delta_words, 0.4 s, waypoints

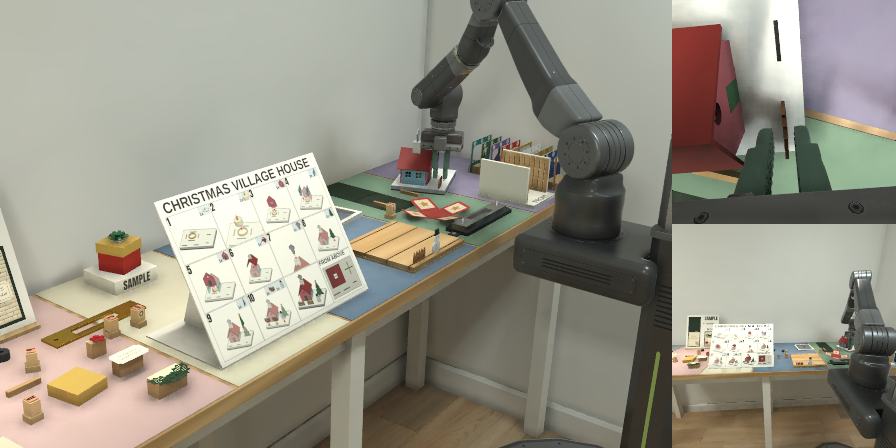R 300 676 2264, 0 100 0, 96 0 -28, 16. Base. Camera 1580, 1 34 94, 100 -2 0

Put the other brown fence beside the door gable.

R left 10 up 50 near 30 tipaway 0 open 3 B500500500
